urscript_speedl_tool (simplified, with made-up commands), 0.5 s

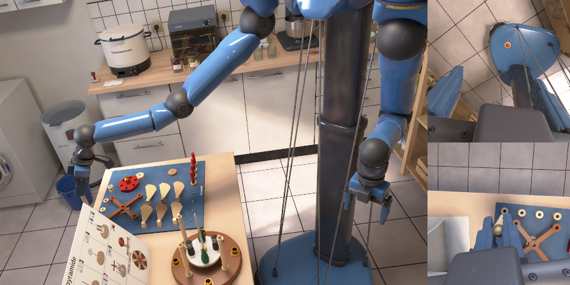R -582 782 919, -39 91 -11, -27 0 96, 13. L 338 833 746, 0 100 0, -76 0 65, 94. Base. Camera 1008, -8 57 82, 99 14 0

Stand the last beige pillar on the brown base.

right: speedl(in_tool([-0.181, -0.072, -0.084, 0.06, 0.01, -0.13]), a=5)
right: rq_move(255)
left: speedl(in_tool([0.000, 0.000, 0.000, 0.00, 0.00, 0.00]), a=5)
left: rq_move(0)
set_base([0.000, 0.000, 0.000])
